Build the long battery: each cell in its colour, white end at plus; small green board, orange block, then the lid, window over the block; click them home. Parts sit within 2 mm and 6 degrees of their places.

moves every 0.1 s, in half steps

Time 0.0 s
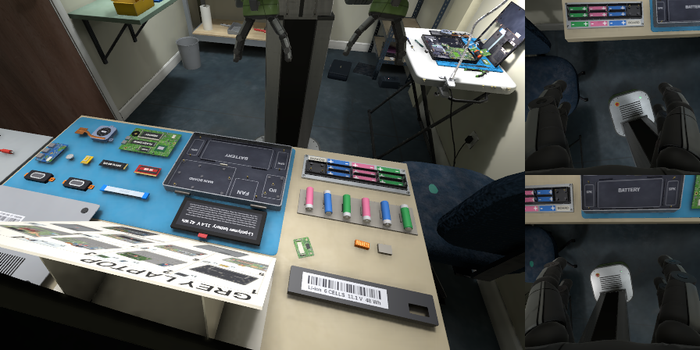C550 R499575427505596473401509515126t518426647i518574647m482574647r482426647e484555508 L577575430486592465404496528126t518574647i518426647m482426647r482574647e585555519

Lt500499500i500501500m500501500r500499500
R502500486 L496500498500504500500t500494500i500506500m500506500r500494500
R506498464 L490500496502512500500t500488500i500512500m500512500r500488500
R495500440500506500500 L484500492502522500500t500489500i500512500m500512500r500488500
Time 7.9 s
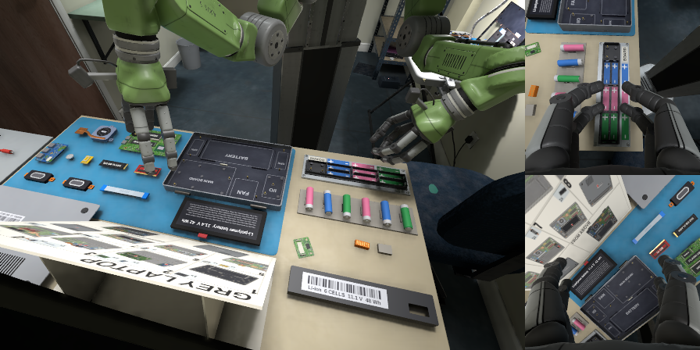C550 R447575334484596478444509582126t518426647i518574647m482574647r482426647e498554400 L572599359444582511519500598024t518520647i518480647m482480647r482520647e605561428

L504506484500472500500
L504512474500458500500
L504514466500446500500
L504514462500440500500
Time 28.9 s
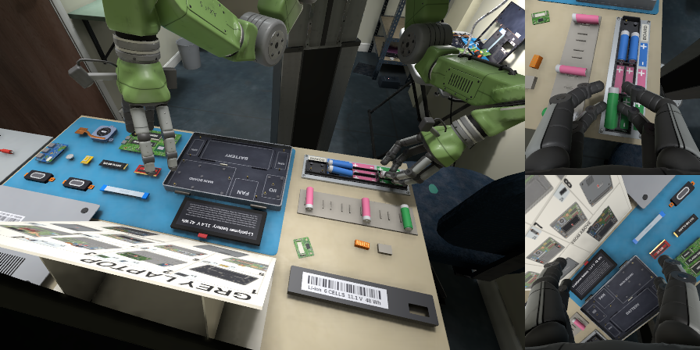C550 R447575334484596478444509582126t518426647i518574647m482574647r482426647e498554400 L582611352442581506511500599024t518520646i518480647m482484650r482515647e607564424

L512500510502518498500
hold
hold
L502498502
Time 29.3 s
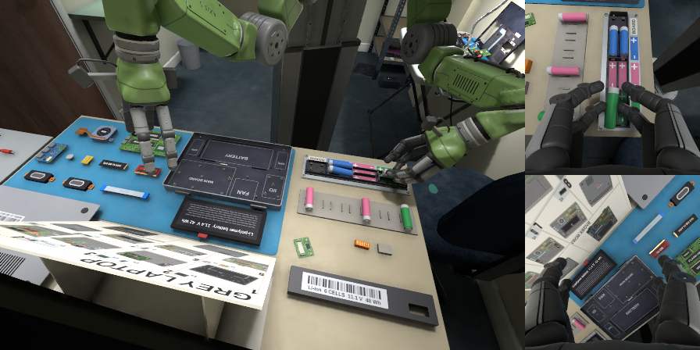C550 R447575334484596478444509582126t518426647i518574647m482574647r482426647e498554400 L583611353444582512519499598024t518520646i518480647m482484650r482515647e607563422

hold
hold
hold
L500510502498500500500
L500520504
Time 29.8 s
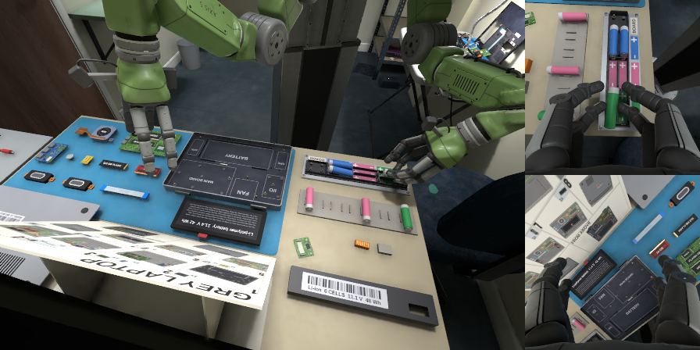C550 R447575334484596478444509582126t518426647i518574647m482574647r482426647e498554400 L583612353444582511519500598024t518520646i518480647m482484650r482515647e607564422

L502522504
L502518502498500500500
L502512502
hold
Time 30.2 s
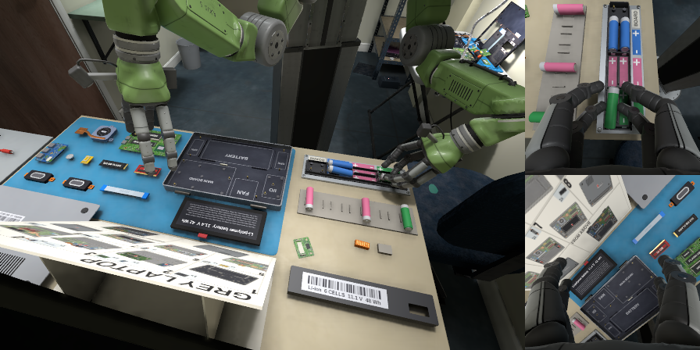C550 R447575334484596478444509582126t518426647i518574647m482574647r482426647e498554400 L583616353444582511519500598024t518520646i518480647m482484650r482515647e607565423

hold
hold
Lt500503500i500497500m500494500r500509500
Lm500491500r500508499
Lm500490500r500508499
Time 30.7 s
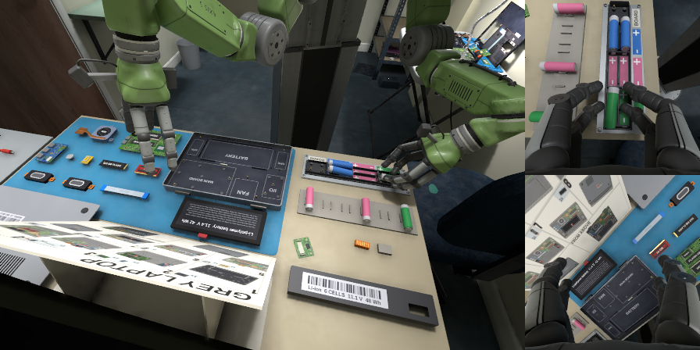C550 R447575334484596478444509582126t518426647i518574647m482574647r482426647e498554400 L583616353444582511519500598029t518523646i518478647m482478650r482521647e607565423

Lm500496499
Lm500501498r500501500
hold
Lm500501498
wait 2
L500482496t500505500i500494500m500494499r500505500
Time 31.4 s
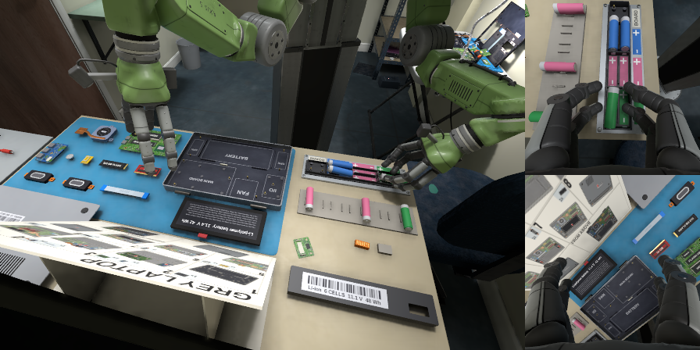C550 R447575334484596478444509582126t518426647i518574647m482574647r482426647e498554400 L583616353444582511519500598030t518523646i518477647m482477647r482523647e607565423

L500466482t500511500i500489500m500489499r500511500
L499472450t500516500i500484500m500484500r500516500
L499488420500500498500t500517500i500482500m500482500r500518500
L501494406i500487500
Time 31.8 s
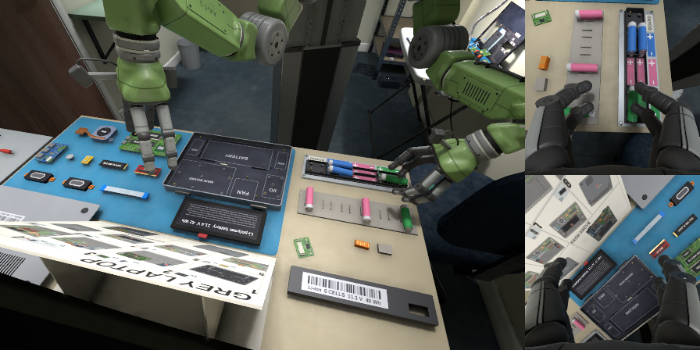C550 R447575334484596478444509582126t518426647i518574647m482574647r482426647e498554400 L583611340444582511519500598066t518541646i518460647m482460647r482540647e608562412

L501494410
L499496432
L499496456498498498500
L500496480
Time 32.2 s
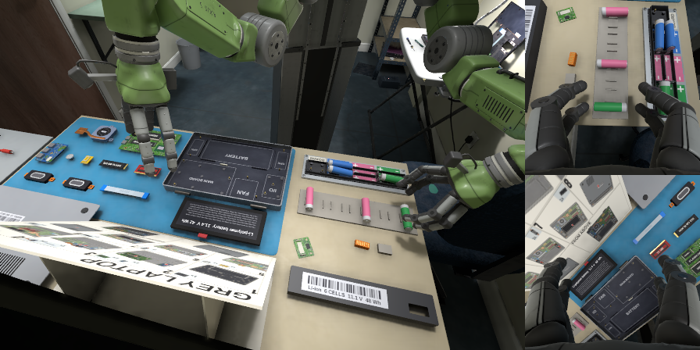C550 R447575334484596478444509582126t518426647i518574647m482574647r482426647e498554400 L583611327445582511519499598073t518544646i518455647m482455647r482545647e609557397

hold
hold
hold
L502500502
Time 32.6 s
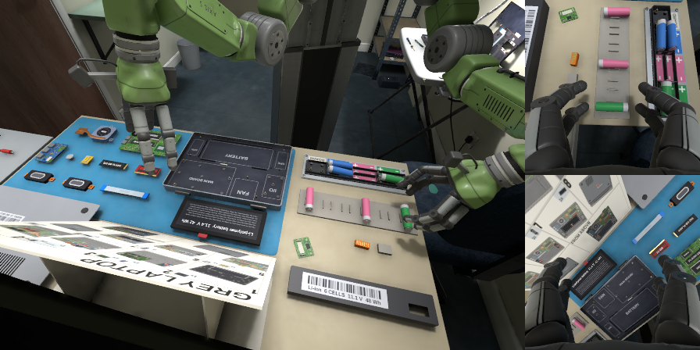C550 R447575334484596478444509582126t518426647i518574647m482574647r482426647e498554400 L583610327445583510519500598073t518545646i518455647m482455647r482545647e609556397

hold
hold
hold
L502516502500502500500
L502534502
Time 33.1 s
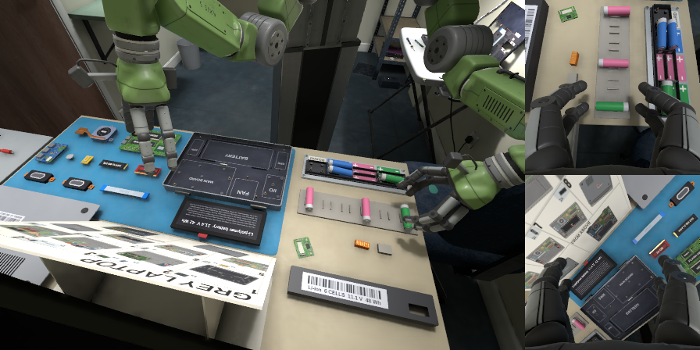C550 R447575334484596478444509582126t518426647i518574647m482574647r482426647e498554400 L583612327445583511519500598073t518545646i518455647m482455647r482545647e609556397

L500538502500502500500
L500530502
L500516502
hold
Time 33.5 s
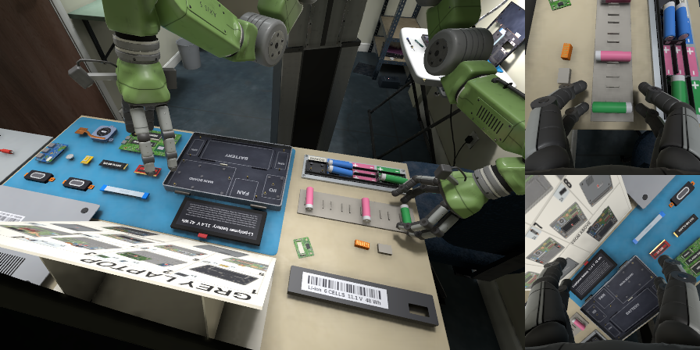C550 R447575334484596478444509582126t518426647i518574647m482574647r482426647e498554400 L583619326445583512520500598073t518545646i518455647m482455647r482545647e609557396

hold
hold
hold
Lm500509500r500491500
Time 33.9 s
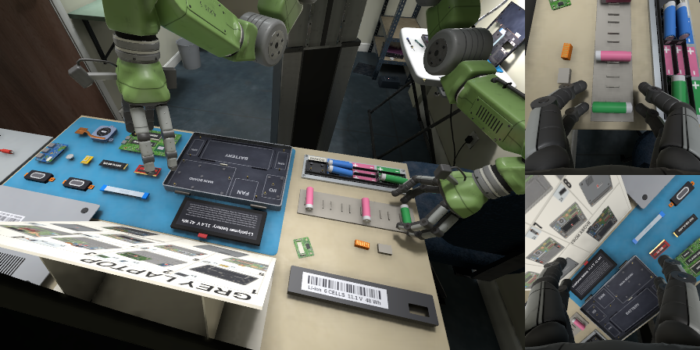C550 R447575334484596478444509582126t518426647i518574647m482574647r482426647e498554400 L583618327445583511520500598073t518545646i518455647m482455647r482545647e609557396

Lm500514500r500486500
Lm500513500r500486500
Lm500513500r500487499
Lm500514499r500485498
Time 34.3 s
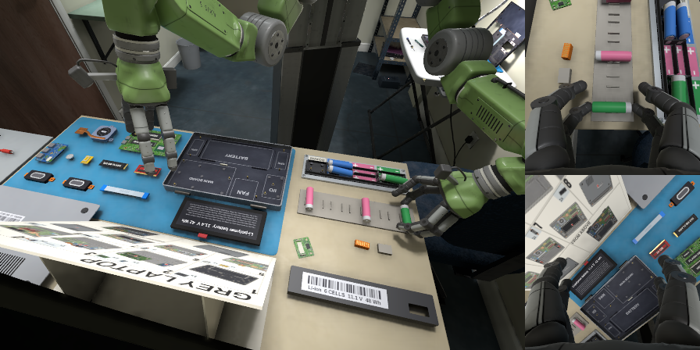C550 R447575334484596478444509582126t518426647i518574647m482574647r482426647e498554400 L583618326445583511520500598073t518545646i518455647m482461647r482538647e609557396

Lm500515498
hold
hold
Lm500514498
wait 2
L502476504500498500500
L502454508500492500500
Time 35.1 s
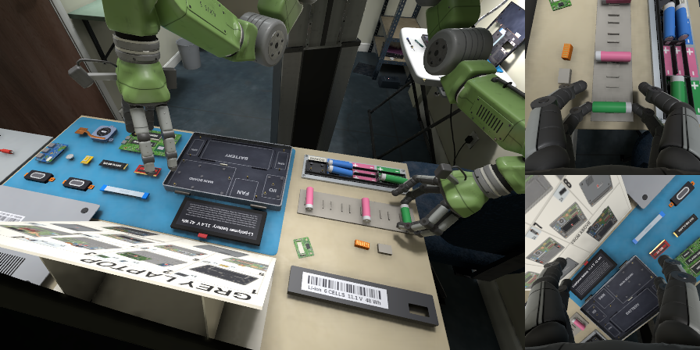C550 R447575334484596478444509582126t518426647i518574647m482574647r482426647e498554400 L583617327445583511519500598073t518545646i518455647m482462647r482538647e609557396

L504456522500472500500
L504472538502450498500e495534588
L505486548502438500500e491540608
L505494550500434500500e487534612
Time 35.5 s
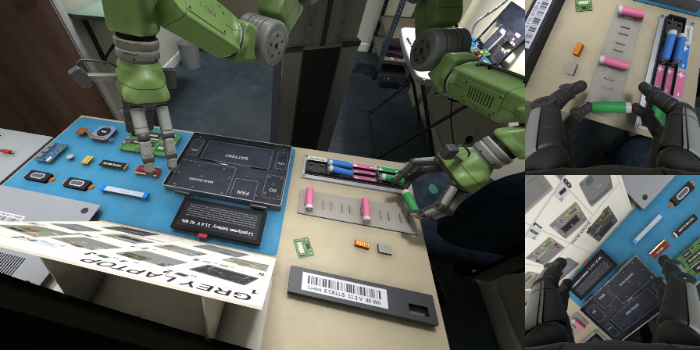C550 R447575334484596478444509582126t518426647i518574647m482574647r482426647e498554400 L584610332445584494488500599074t518545646i518455647m482462647r482538647e608563413

L505500548500434500500e485524614
L505500546502434500500e485516610
L505500546502434500500e485510606
L503500546500434498500
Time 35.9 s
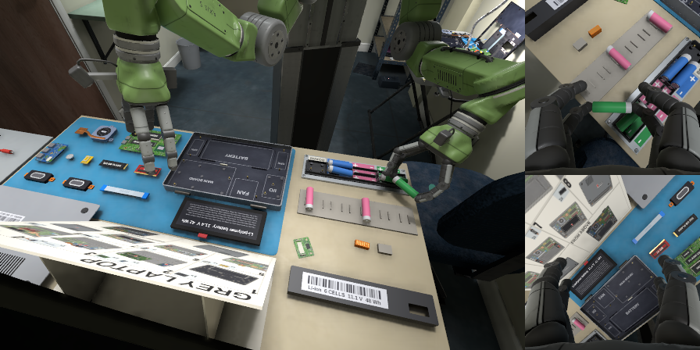C550 R447575334484596478444509582126t518426647i518574647m482574647r482426647e498554400 L585610342456584469441499581074t518545646i518455647m482462647r482538647e605567437

L503498546500434498500
L503498546500434500500
L503498546500436500500
L502500542500440500500
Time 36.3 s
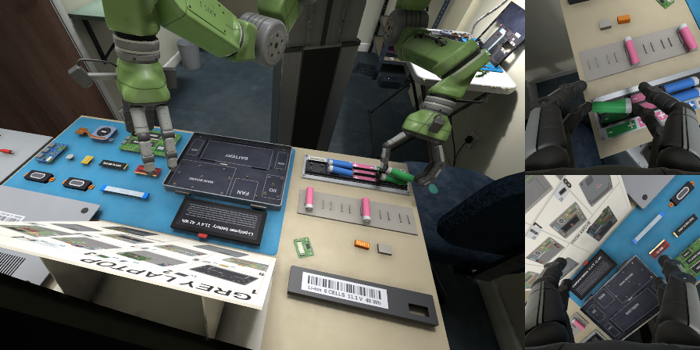C550 R447575334484596478444509582126t518426647i518574647m482574647r482426647e498554400 L586610351476585452410499544074t518545646i518455647m482462647r482538647e606565457

L502500532500452500500
L502500520500468500500
L502500510500484500500
hold
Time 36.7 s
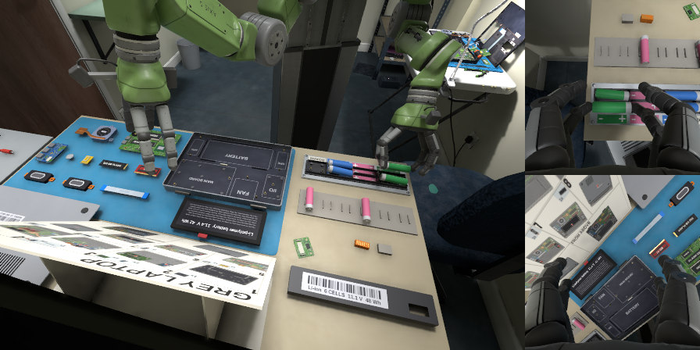C550 R447575334484596478444509582126t518426647i518574647m482574647r482426647e498554400 L587610355489584448402500519074t518545646i518455647m482462647r482538647e610563463

L500500502
hold
hold
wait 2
L500512502
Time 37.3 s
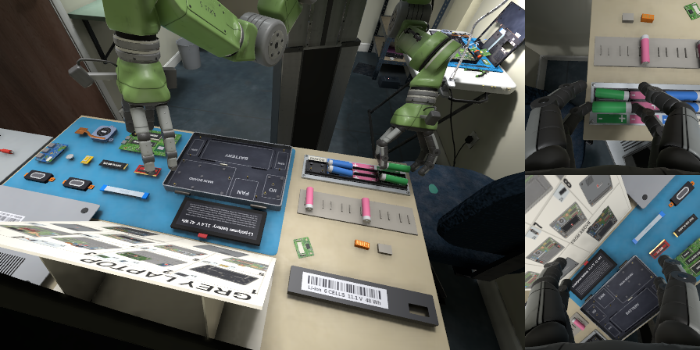C550 R447575334484596478444509582126t518426647i518574647m482574647r482426647e498554400 L587610355489585448402500519074t518545646i518455647m482462647r482538647e610563463

L500522502500500498500
L498526502
L498522500
L500514500
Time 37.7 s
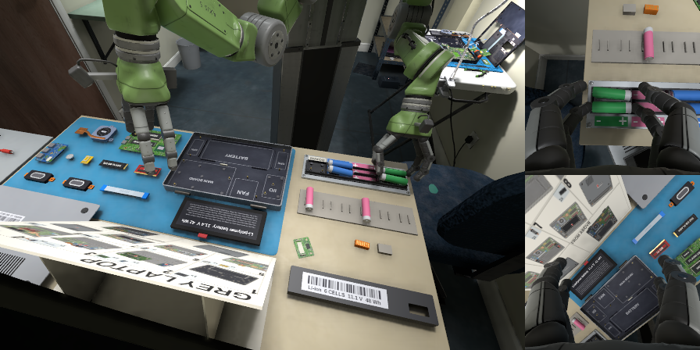C550 R447575334484596478444509582126t518426647i518574647m482574647r482426647e498554400 L586615355490585448402501519074t518545646i518455647m482462647r482538647e610564463

hold
hold
Lt500501500i500499500m500492500r500510500
Lm500486500r500516500
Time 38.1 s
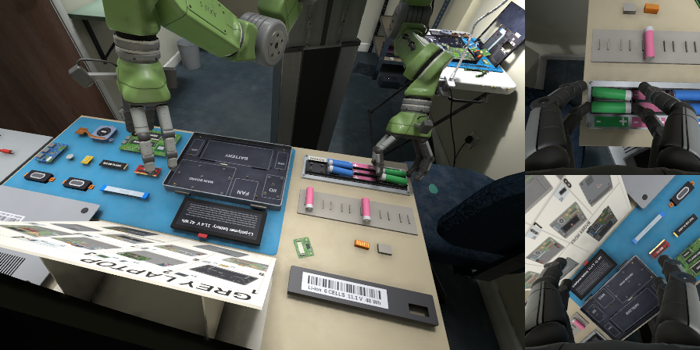C550 R447575334484596478444509582126t518426647i518574647m482574647r482426647e498554400 L586616355490585448402501519074t518545646i518455647m482459648r482540647e610564463

Lm500483499r500517499
Lm500492499r500508499
Lm500502499r500498499
Lm500506500r500494500
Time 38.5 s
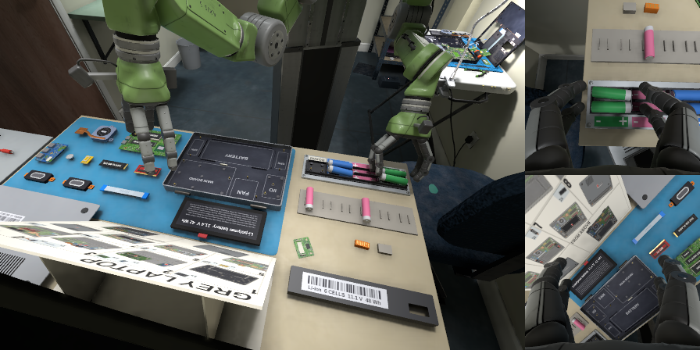C550 R447575334484596478444509582126t518426647i518574647m482574647r482426647e498554400 L586616355490585448402501519075t518545646i518455647m482450647r482551646e610564463

Lm500506500
Lr500497500
Lr500498500
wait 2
L494486494t500498500i500503500m500502500r500497500
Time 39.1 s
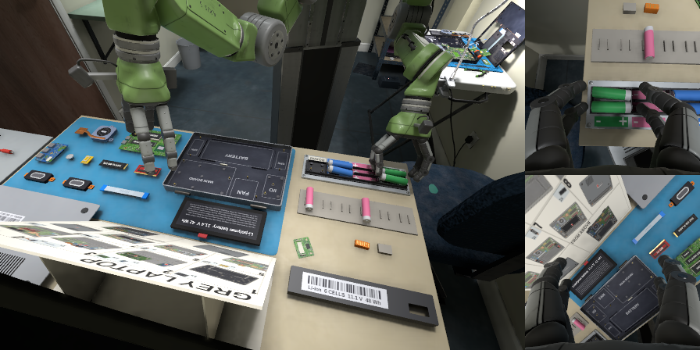C550 R447575334484596478444509582126t518426647i518574647m482574647r482426647e498554400 L586616355490585448402501519075t518546646i518455647m482454647r482546647e610564463

L486474484t500493500i500508500m500508500r500492500
L468480462t500488500i500512500m500512500r500488500
L449494443498500500500t500488500i500512500m500512500r500488500
L439498429496500502500t500488500i500512500m500512500r500488500
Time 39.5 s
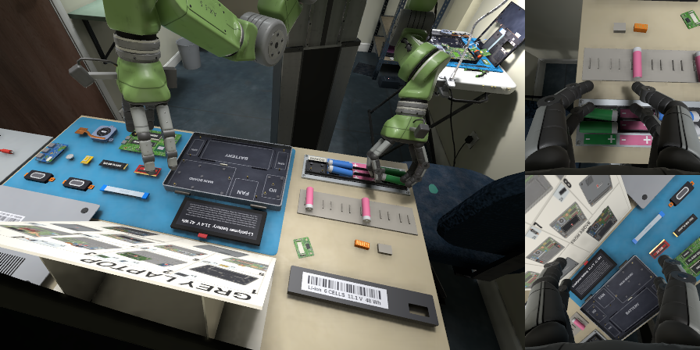C550 R447575334484596478444509582126t518426647i518574647m482574647r482426647e498554400 L578612345490584447402501519051t518533646i518466647m482465647r482534647e609565453

L439498427496500502500t500488500i500512500m500512500r500488500
L441496431496500502500t500488500i500512500m500512500r500488500
L445496439496500502500t500497499i500506499m500506499r500495499
L457496454t500488496i500519494m500519494r500481494
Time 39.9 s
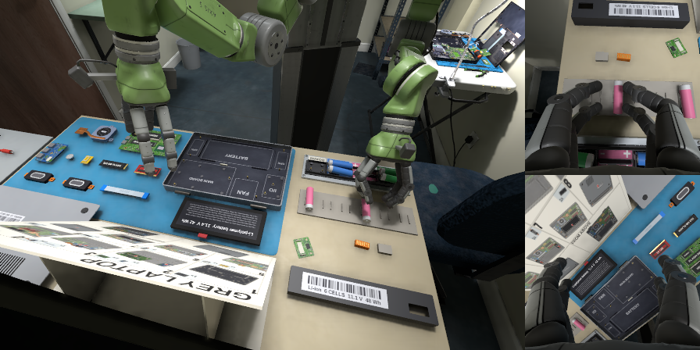C550 R447575334484596478444509582126t518426647i518574647m482574647r482426647e498554400 L565612330489583445402500519028t518522646i518478646m482477646r482523646e604567437

L474496470t500498500i500503500m500504500r500496500
L488498488t500492498i500511497m500511497r500489497
Lt500503503i500494503m500495503r500505503
L502500502498500500500t500503502
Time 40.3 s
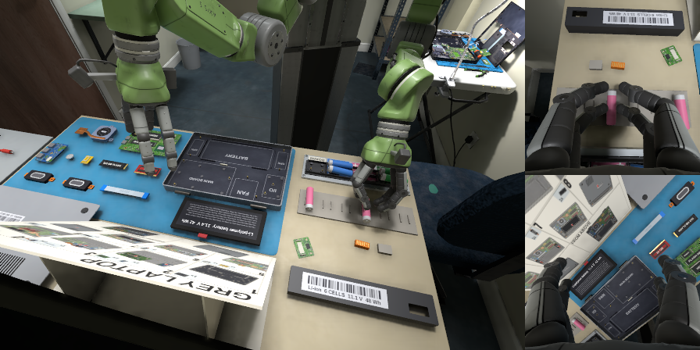C550 R447575334484596478444509582126t518426647i518574647m482574647r482426647e498554400 L562612328489583445402500519016t518517646i518485645m482485645r482515645e601567432

Lt500504502i500493502m500494502
hold
hold
hold
L502516504498502502500
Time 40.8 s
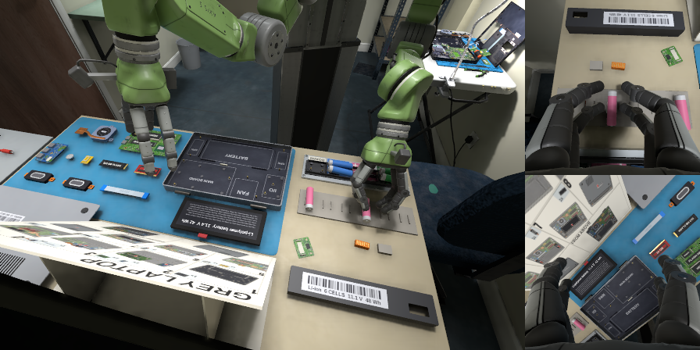C550 R447575334484596478444509582126t518426647i518574647m482574647r482426647e498554400 L563612327489582444402500519024t518520647i518480647m482480647r482519647e601567432

L502534504
L502536504
L500526502
L500516504
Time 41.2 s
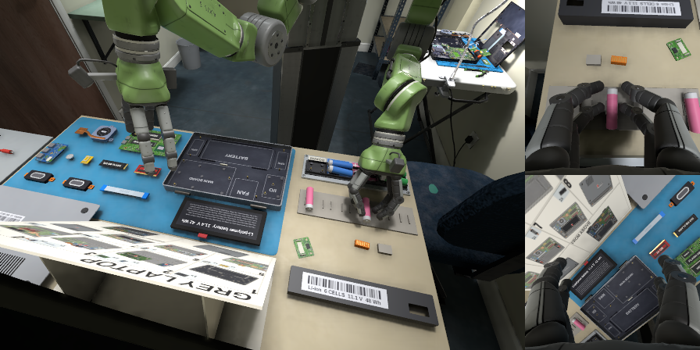C550 R447575334484596478444509582126t518426647i518574647m482574647r482426647e498554400 L563619328488582444402500520024t518520647i518480647m482480647r482519647e602568433

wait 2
Lr500501500
L502500502
hold
Lm500499500
hold
Lm500508501r500492500
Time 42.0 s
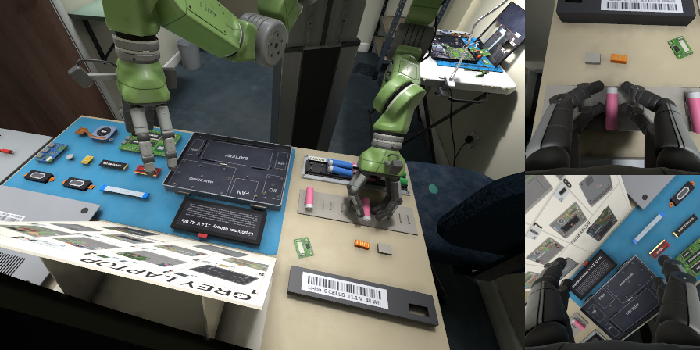C550 R447575334484596478444509582126t518426647i518574647m482574647r482426647e498554400 L563620328488582444402500520024t518520647i518480647m482481646r482520647e602568433

Lm500509500r500490499
hold
hold
Lr500495499
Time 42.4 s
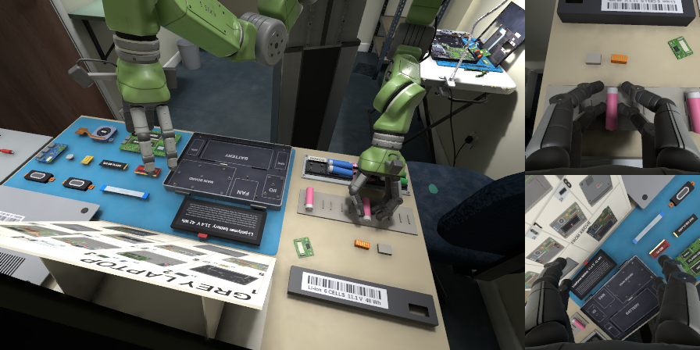C550 R447575334484596478444509582126t518426647i518574647m482574647r482426647e498554400 L563619328488582444402500520024t518520647i518480647m482484648r482515647e602568433

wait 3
Lm500505499
hold
hold
L500478504
L502456506500506500500m499504499
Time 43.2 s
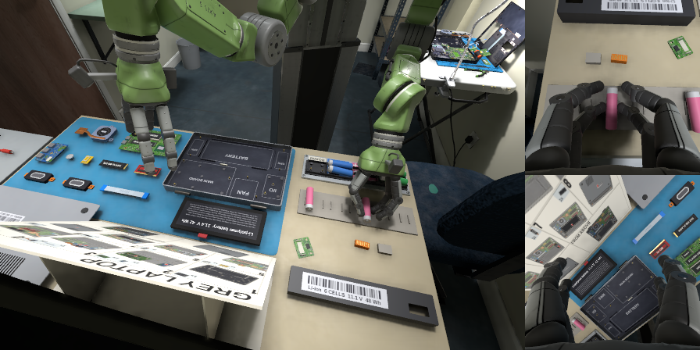C550 R447575334484596478444509582126t518426647i518574647m482574647r482426647e498554400 L563618328489582444402500520024t518520647i518480647m482484648r482515647e602568433

L504452516500528500500
L508468532500550500500m499505499r501494498
L510482542500562500500m499505499r501494498
Re500498500 L510492542500564502500m499505498e508506520
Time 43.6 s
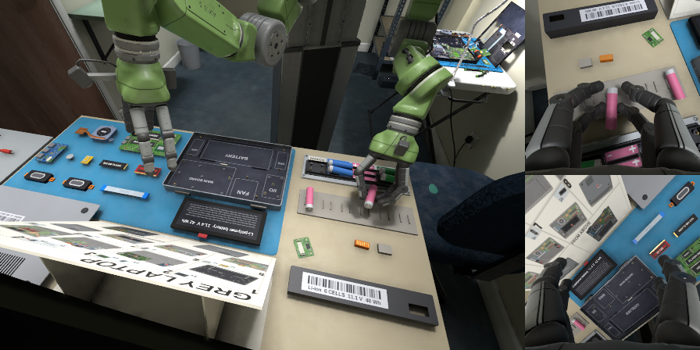C550 R447575334484596478444509582126t518426647i518574647m482574647r482426647e498554400 L563611334472582450413500549024t518520647i518480647m482484648r482514647e604567438

L508500540500566502500m499505498r501495498
L508502540500568500500m499505498r501495498
L508500540500568500500
L506498540500568500500
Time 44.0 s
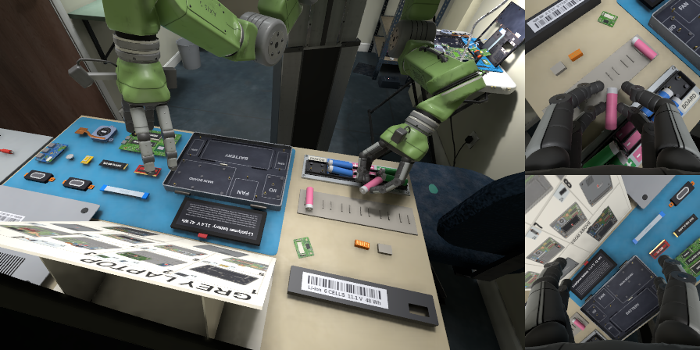C550 R447575334484596478444509582126t518426647i518574647m482574647r482426647e498554400 L564611343451582469447500585024t518520647i518480647m482484648r482514647e605567438

L506500540500566500500
L508500540502566500500
L508500540502566498500
L506500536500562498500
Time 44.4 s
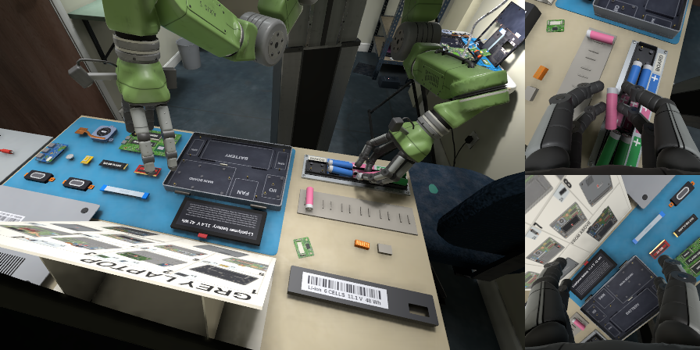C550 R447575334484596478444509582126t518426647i518574647m482574647r482426647e498554400 L566611352443582496493500600024t518520647i518480647m482484648r482514647e604566431

L504502528502548500500
L502500520502534500500
L502498512
L502500506
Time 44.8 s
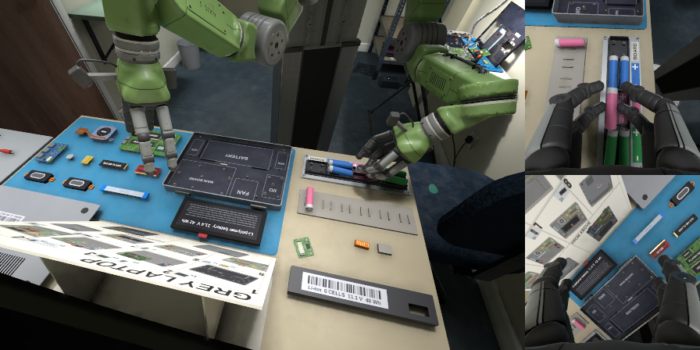C550 R447575334484596478444509582126t518426647i518574647m482574647r482426647e498554400 L566611356444582511519500598024t518520647i518480647m482484648r482514647e604565427

L502500502500502500500
hold
hold
hold
hold
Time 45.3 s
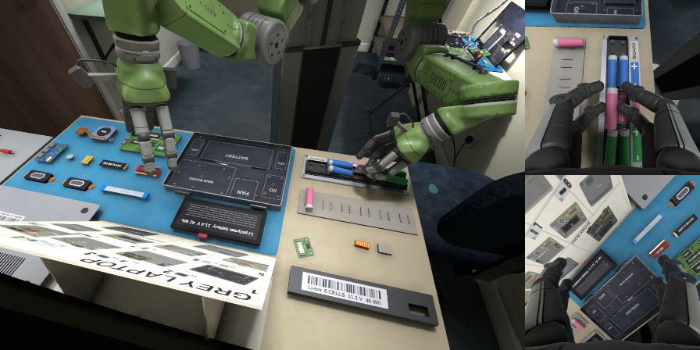C550 R447575334484596478444509582126t518426647i518574647m482574647r482426647e498554400 L566611356444582511520500598024t518520647i518480647m482484648r482514647e604565426

L500508504e500492500
L500518504
L502522504
L502520502
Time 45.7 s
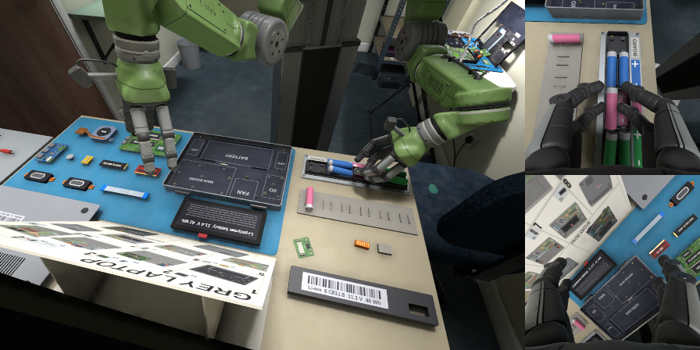C550 R447575334484596478444509582126t518426647i518574647m482574647r482426647e498553401 L566615357444582512520500598024t518520647i518480647m482484648r482514647e604564427

L502510500500500498500
L500502502
hold
hold
Lt500503500i500497500m500494500r500508500
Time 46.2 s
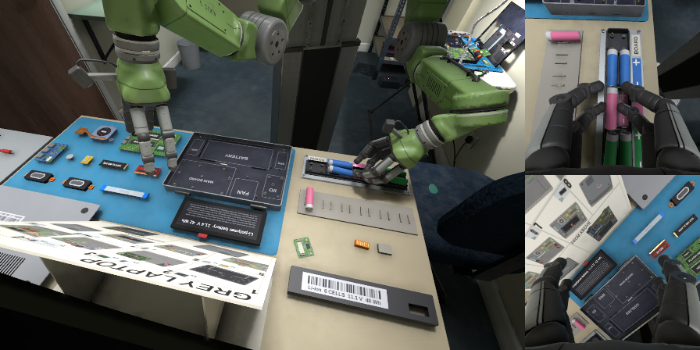C550 R447575334484596478444509582126t518426647i518574647m482574647r482426647e498553401 L566616357444582512520500598024t518520647i518480647m482484648r482514647e604564427

Lm500491500r500509500
Lm500491500r500508499
Lm500495500r500506500
Lm500500499r500502500
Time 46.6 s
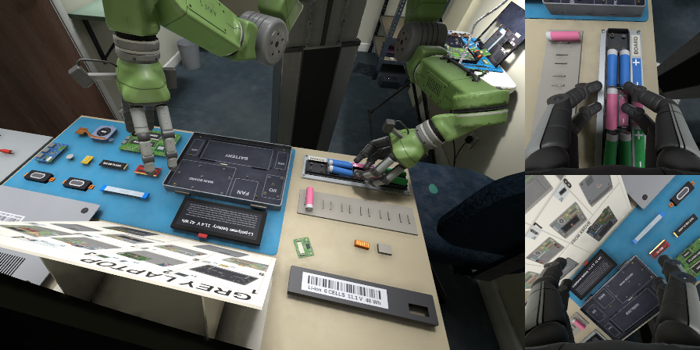C550 R447575334484596478444509582126t518426647i518574647m482574647r482426647e498553401 L566616357444582512520500598030t518523647i518477647m482475648r482523647e604564427

Lm500502499
Lr500499500
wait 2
L504478502500496500500t500498499i500502499m500503499r500498499
L506460500502488498500t500492498i500511497m500512497r500489497
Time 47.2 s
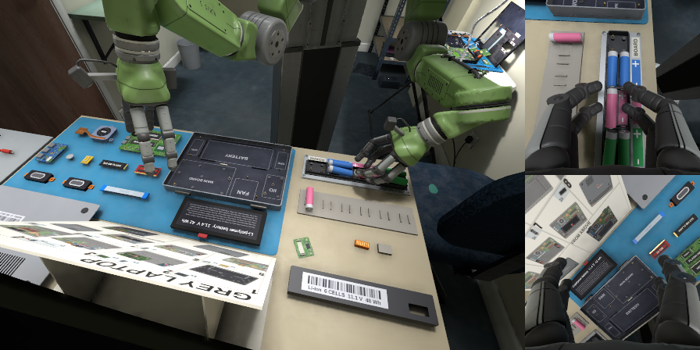C550 R447575334484596478444509582126t518426647i518574647m482574647r482426647e498553401 L566613357444582510517499598028t518522646i518478646m482478647r482522646e604564427

L514468496506470490500t500498500i500502500m500503500r500498500
L520490496510452484500t500495499i500507498m500508498r500492498
L524498494512444482500t500502501i500497501m500496501r500503501
L526500492512440480500i500498501m500497501
